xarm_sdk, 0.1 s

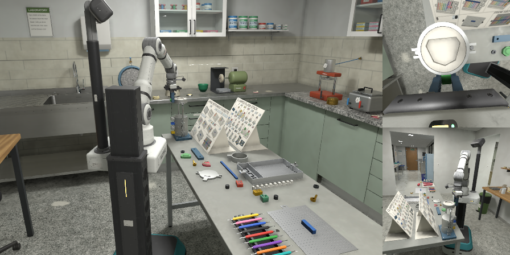R 625 -73 276, 1 -2 -100, -92 -39 0, 22. Base. Camera -1371 -449 713, 95 11 -30, 12 -99 0
arm.set_servo_cartesian([625.0, -73.2, 275.9, 179.8, -1.3, -67.2])
arm.set_gripper_position(168)
base.move(0.0, 0.0, 0.0)

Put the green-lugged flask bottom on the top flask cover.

arm.set_servo_cartesian([625.1, -73.1, 266.6, 179.8, -1.7, -67.2])
arm.set_gripper_position(0)
base.move(0.1, -0.1, 0.0)
